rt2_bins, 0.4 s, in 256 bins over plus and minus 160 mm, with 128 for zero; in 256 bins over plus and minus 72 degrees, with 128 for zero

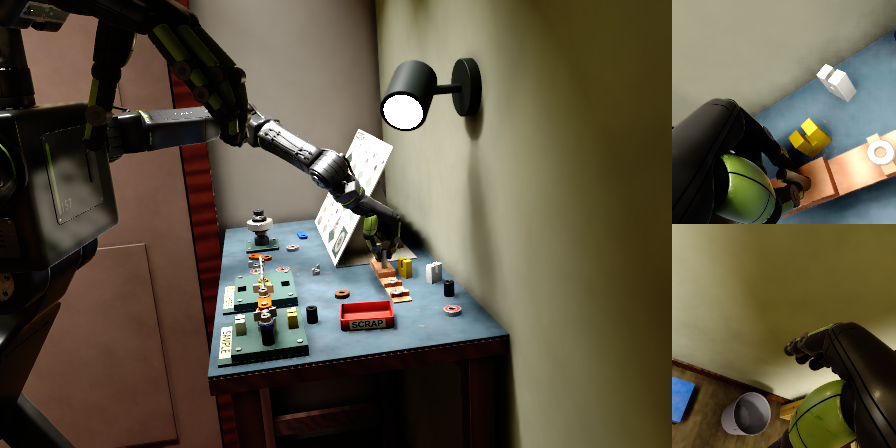R 442 -488 416, -1 0 -100, 100 0 -1, 96, tips 15 -12 123, 21 106 124, 4 106 125, -13 107 122, -28 104 102. L 608 282 50, 0 0 -100, -94 -33 0, 1, tips 15 -34 124, 16 -57 125, 7 -44 67, -10 -40 60, -21 -40 54. Base. Camera 613 -960 459, -8 96 -26, 99 6 -8

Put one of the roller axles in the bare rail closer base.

0 128 128 128 128 128 128 0 128 128 128 128 128 128 128 128 128 128 128 128 128 128 128 125 126 160 128 128 126 255 128 128 128 128 128 128 128 128 127 128 127 127 128 128 127 128 128 128
